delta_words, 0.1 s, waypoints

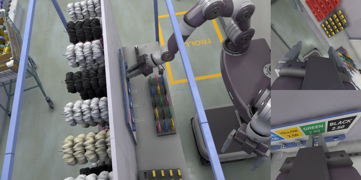R -145 997 688, -86 50 -11, -12 1 99, 20. L 255 855 219, -24 92 -30, -79 0 62, 94. Base. Camera 1246, -10 86 51, 99 12 0

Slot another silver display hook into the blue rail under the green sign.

R left 2 down 1 near 1 tipaway 0 close 8 L away 1 B500500500
